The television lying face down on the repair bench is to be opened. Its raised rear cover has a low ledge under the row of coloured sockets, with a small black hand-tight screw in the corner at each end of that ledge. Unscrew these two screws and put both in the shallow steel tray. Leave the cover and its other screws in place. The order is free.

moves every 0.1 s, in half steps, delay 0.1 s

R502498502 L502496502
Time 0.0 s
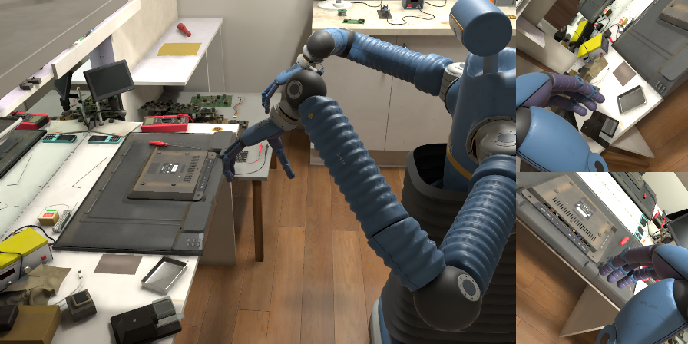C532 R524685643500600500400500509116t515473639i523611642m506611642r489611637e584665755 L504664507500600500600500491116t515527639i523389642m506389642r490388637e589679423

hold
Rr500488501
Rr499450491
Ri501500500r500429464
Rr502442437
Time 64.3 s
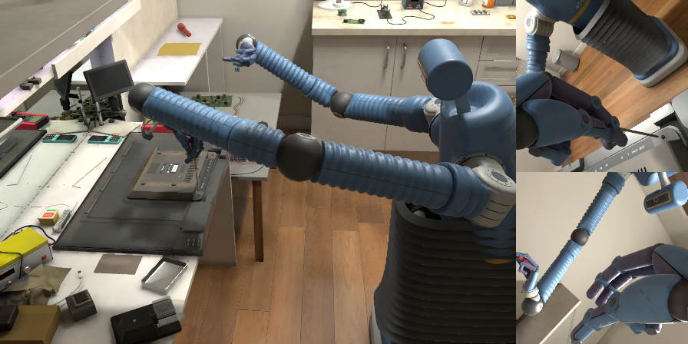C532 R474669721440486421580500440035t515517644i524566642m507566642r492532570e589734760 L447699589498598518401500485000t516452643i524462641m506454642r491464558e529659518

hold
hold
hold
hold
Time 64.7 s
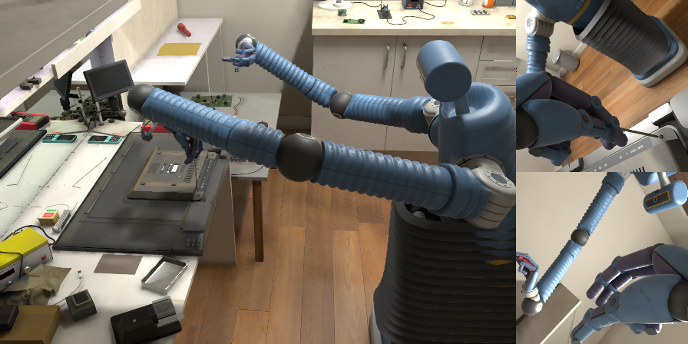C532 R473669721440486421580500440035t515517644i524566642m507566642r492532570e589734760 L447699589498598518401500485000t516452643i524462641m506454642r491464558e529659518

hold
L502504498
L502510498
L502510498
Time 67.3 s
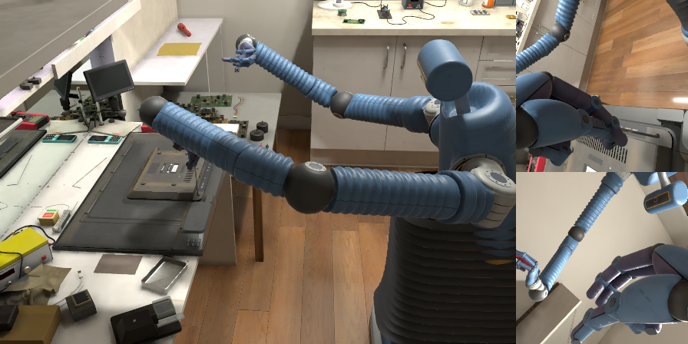C532 R473670721440486421580500440035t515517644i524566642m507566642r492532570e589734760 L448702586488598513428500431000t516452643i524462641m507454642r491464558e533664494

L500484502500534500500
L495490507500562500500e469514598
L494496511500560498500e473516599
L497496508500544500500e481510578
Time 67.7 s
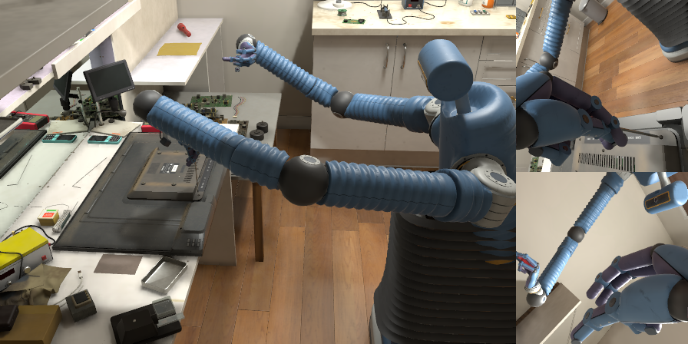C532 R473670721440486421580500440035t515517644i524566642m507566642r492532570e589734760 L447700588493598517409501458000t516452643i524462641m507454642r491464558e529665506

R505494497 L500494500500532500500
R505492497 L502494500500530500500
L501496504500530500500e493492564
L499498504498526500500e505462568
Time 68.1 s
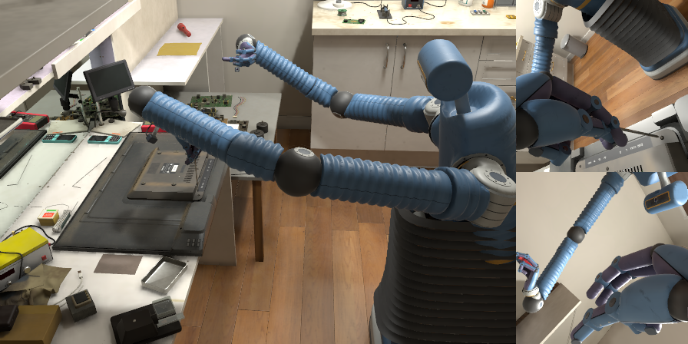C532 R473669721440486421580500439035t515517644i524566642m507566642r492532570e589734760 L447700588497598518402501479000t516452643i524462641m507454642r491464558e527665515

L500494500498516502500
hold
hold
hold
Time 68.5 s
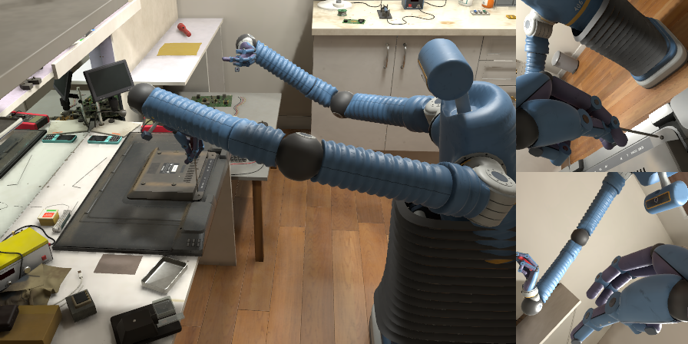C532 R473670721440486421580500439035t515517644i524566642m507566642r492532570e589733760 L447700589498598518401501486000t516452643i524462641m507454642r491464558e528660519

L502496498
R504496499
R504496499
hold
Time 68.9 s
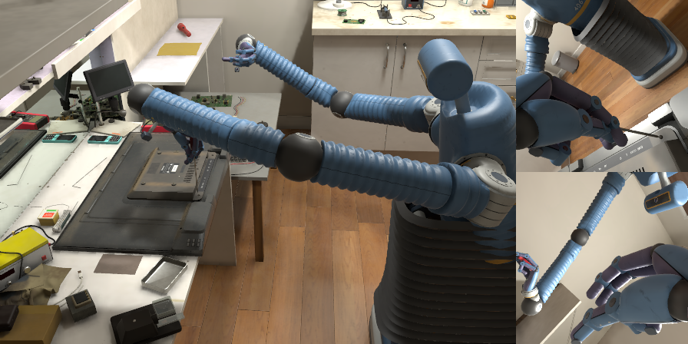C532 R473670721440486421580500439035t515517644i524566642m507566642r492532570e589734760 L447700589498598518401500486000t516452643i524462641m507454642r491464558e528659519

hold
R510504477496508489500
R521516447486522473500
R531524426482532463500
R534526418478534460500 L504494499
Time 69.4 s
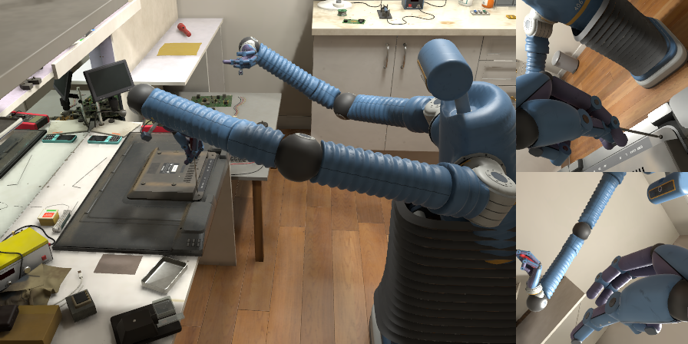C532 R475673714431490428572487432035t515517644i524566642m507566642r492532570e600740765 L447700589498598518401501486000t516452643i524462641m507454642r491464558e528660519

R534524416478534460500
R532526416479534458500
R530524416479536458500
R530524416478536460500 L503498496
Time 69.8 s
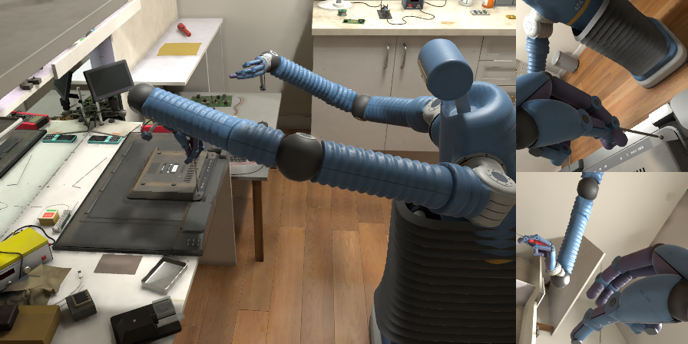C532 R480680699414504449545458421035t515517644i524566642m507566642r492532570e619740773 L447700589498598518401500486000t516452643i524462641m507454642r491464558e528660519

R526520427481530466500
R519514446488520476500
R512510462491514480500
R512508465491514482500e510452514
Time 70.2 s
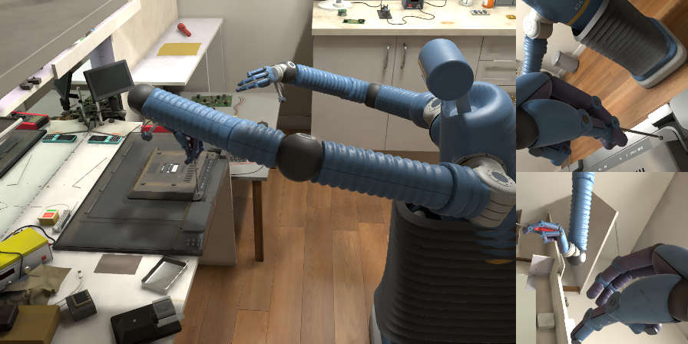C532 R484685687409519464519442421035t515517644i524566642m507566642r492532570e627728780 L447700588498598518401500486000t516452643i524462641m507454642r491464558e528660519

R514506466493514483500e508440513 L502496498e497502518
R511502469494510487500e504442511
R508496477497506491500
R505500483497504493500
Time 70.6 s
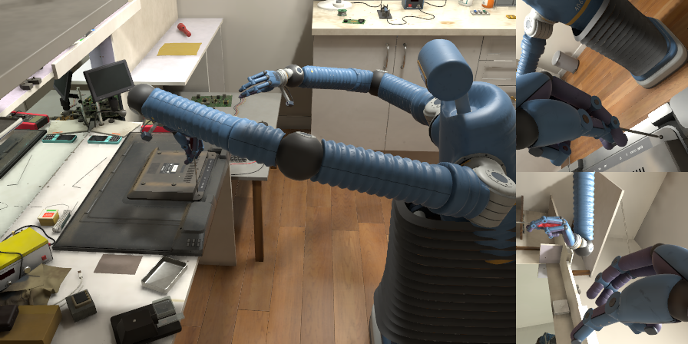C532 R486687681408527471505436423035t515517644i524566642m507566642r492532570e629715782 L447699589498598518401500486000t516452643i524462641m507454642r491464558e529659519

R504500487499504496500
R504500488499504496500
R506496491499504496500
R505496483497504495500
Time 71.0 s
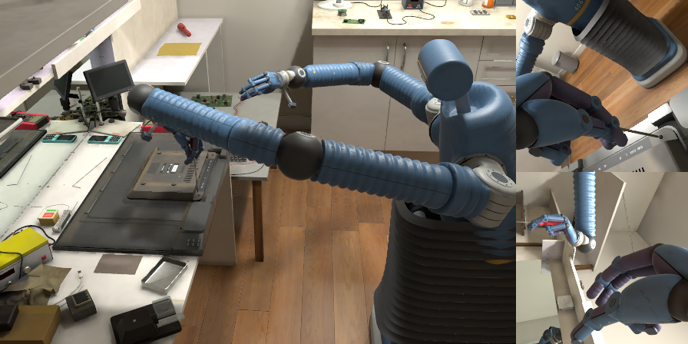C532 R487688679409530473501435424035t515517644i524566642m507566642r492532570e630707783 L447700589498598518401500486000t516452643i524462641m507454642r491464558e529659519

R506498479497502495500
R504498478499502496500
R504500487499504494500
R505496493499506496500
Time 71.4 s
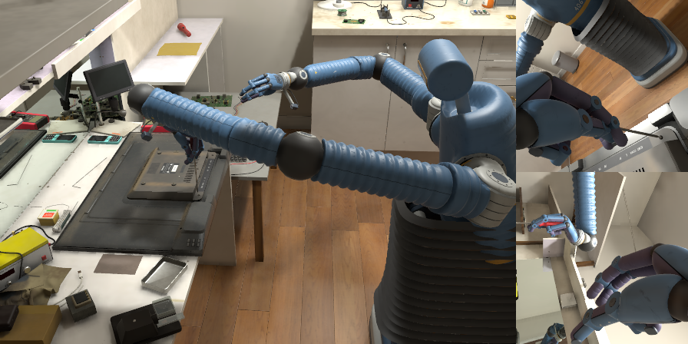C532 R487689676409533475497434425035t515517644i524566642m507566642r492532570e630696783 L447700589498598518401501486000t516452643i524462641m507454642r491464558e529659519

R509498495497506495500
R508500489497504495500e496464497 Le495510515
R505498485499504496500e493464495 Le495510515
R505496485499504494500e489466492
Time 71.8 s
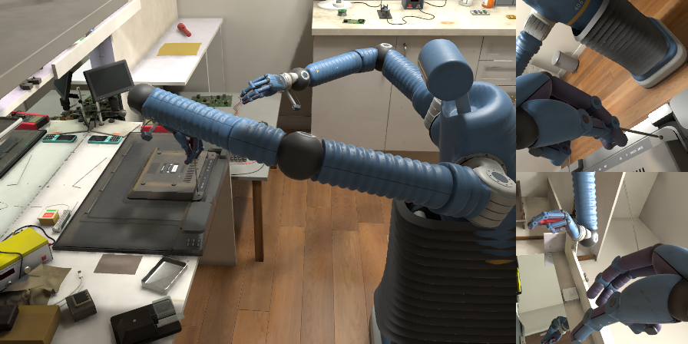C532 R488690675409535477492432427035t515517644i524566642m507566642r492532570e631688783 L447700589498598517401500486000t516452643i524462641m507454642r491464558e529659519

R506498489497504493500e495468495
R505500493497504493500e495472495
R505502481497508491500e486458489
R508506467494514485500e475438482
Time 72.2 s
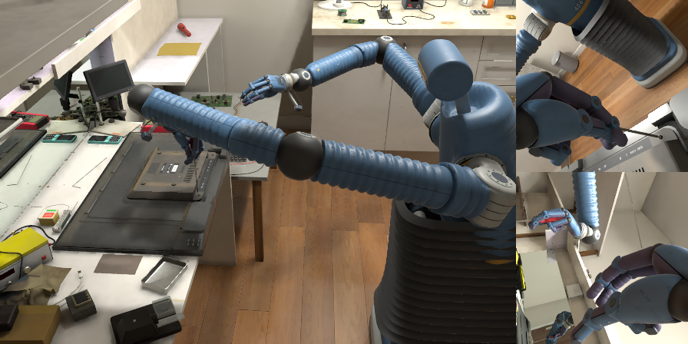C532 R489691674410539479487431429035t515517644i524566642m507566642r492532570e631680782 L447700589498598518401500486000t516452643i524462641m507454642r491464558e529659519

R507510457491516480500e467434478
R507510457491518480500e463438476
R506520442488522476500e443438466
R499532423485528467500e411446453
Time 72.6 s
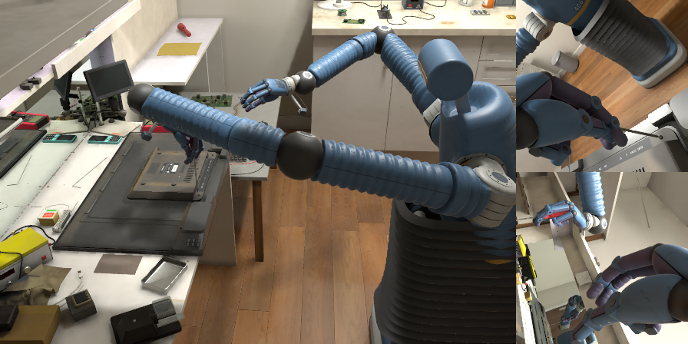C532 R490694666414549487470430436035t515517644i524566642m507566642r492532570e623666776 L447699589498598518401500486000t516452643i524462641m507454642r491464558e528659519

R491540405482530461500
R489546397482532461500
R485546396482534463500e370428401
R485546396482534463500e374436394
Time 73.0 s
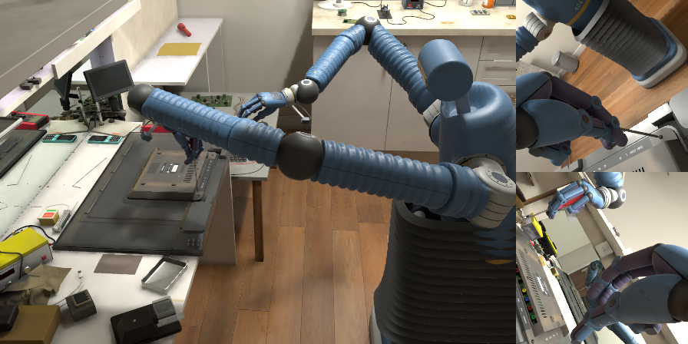C532 R489705647429570496439435454035t515517644i524566642m507566642r492532570e600652761 L447700589498598518401501486000t516452643i524462641m507454642r491464558e528659520

R483546398480532460500e379448385
R483546398480532460500e386460382
R482546400482532463500e394472381 L502496500
R482548400482532463500e400486382
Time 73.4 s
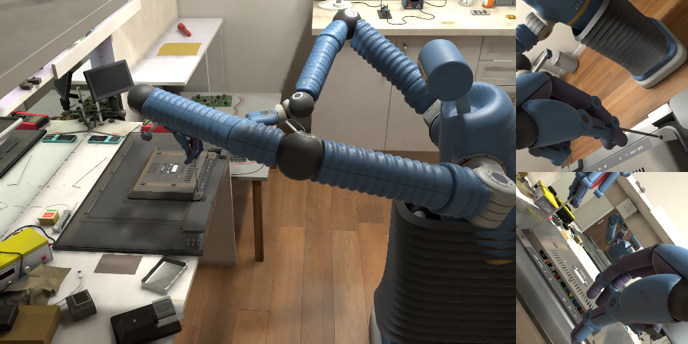C532 R486716627451587500415452480035t515517644i524566642m507566642r492532570e578642737 L447700589498598518401500486000t516452643i524462641m507454642r491464558e529659520

R486534425487524471500
R494514463494512487500
hold
hold
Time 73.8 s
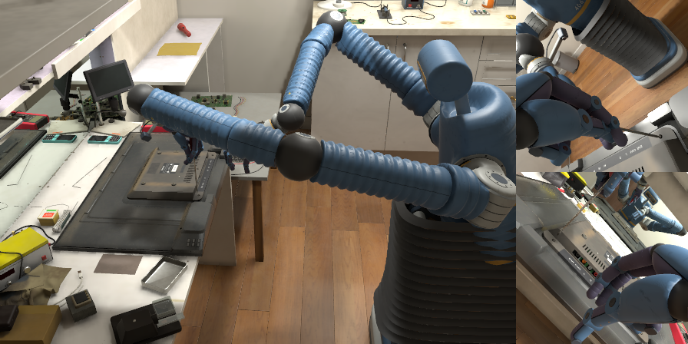C532 R484723614466594499406466496035t515517644i524566642m507566642r492532570e569641726 L447700589498598518401501486000t516452643i524462641m507454642r491464558e529659520

hold
hold
L503498496
R502496498
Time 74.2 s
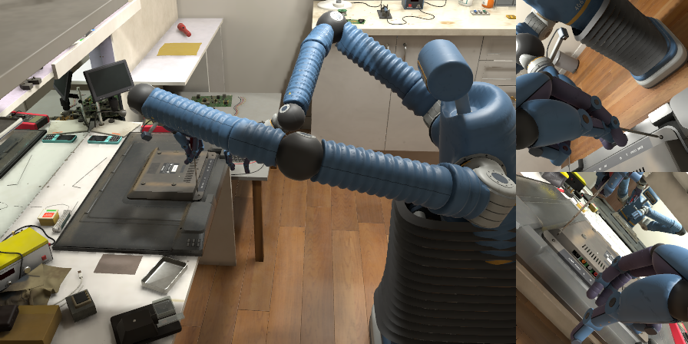C532 R484723614466594499406466495035t515517644i524566642m507566642r492532570e569641726 L447700589498598518401500486000t516452643i524462641m507454642r491464558e529659520

R502496502
hold
R502496502
hold
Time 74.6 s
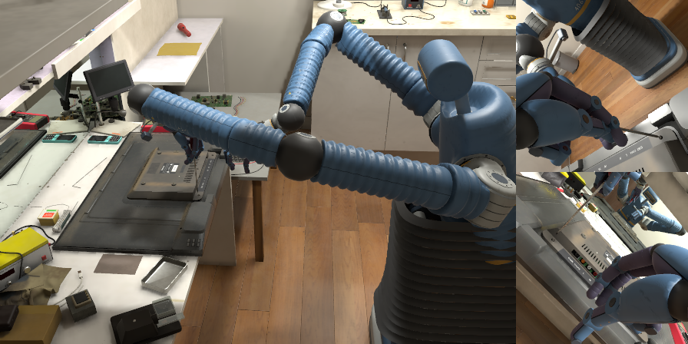C532 R484723615466594499406466496035t515517644i524566642m507566642r492532570e569641726 L447700588498598518401500486000t516452643i524462641m507454642r491464558e529659519

hold
hold
L504504501
L504510503502500500500
hold
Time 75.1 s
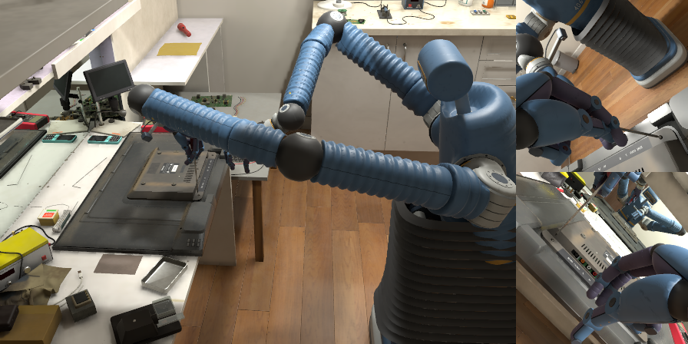C532 R484723615466594499406466495035t515517644i524566642m507566642r492532570e569641726 L447701589498598518401500486000t516452643i524462641m507454642r491464558e528659519

L502500498
R502496500
hold
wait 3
L504496499500500498500
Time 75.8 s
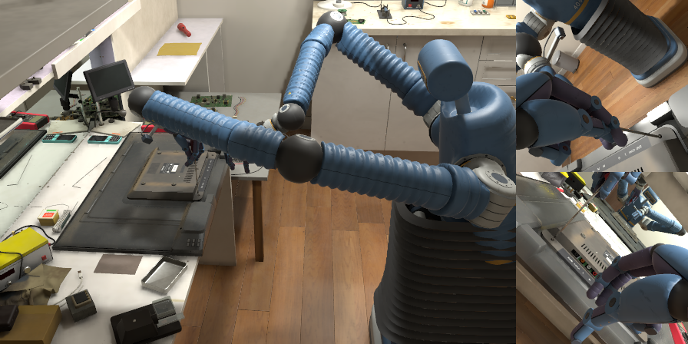C532 R484723615466594499406466495035t515517644i524566642m507566642r492532570e569641726 L447702589498598518401501486000t516452643i524462641m507454642r491464558e528660519

hold
hold
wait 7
L502498500
L502500500
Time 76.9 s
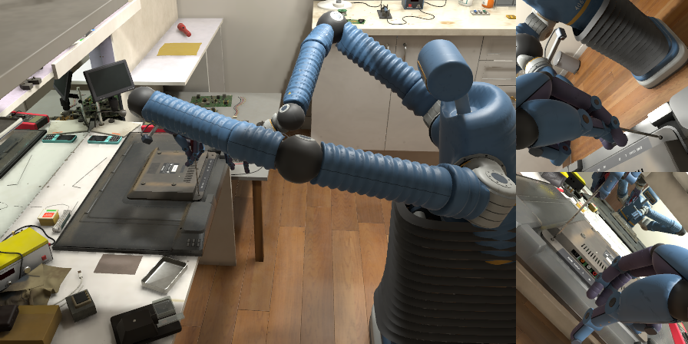C532 R484723615466594499406466495035t515517644i524566642m507566642r492532570e569641726 L447702589499598519401501486000t516452643i524462641m507454642r491464558e528660519

L502502500
L502502498
L504500499500498500500
L505500497500488500500t500473491i494511493
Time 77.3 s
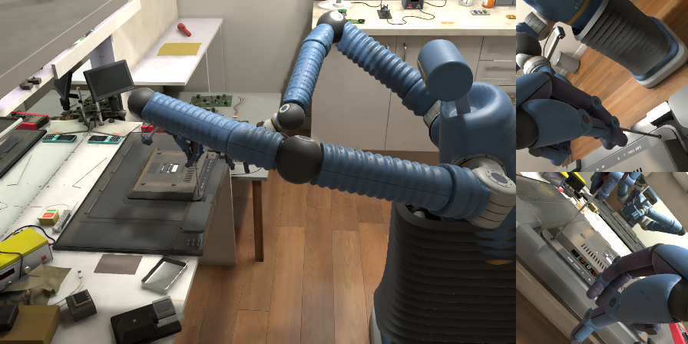C532 R484723615466594499406466495035t515517644i524566642m507566642r492532570e569641726 L447703589499598518401502486000t516452643i524462641m507454642r491464558e528661519

L503500494500476500500e501506484
L506500491500464500500
L506502491500456500500
L508502489500448500500e505528432
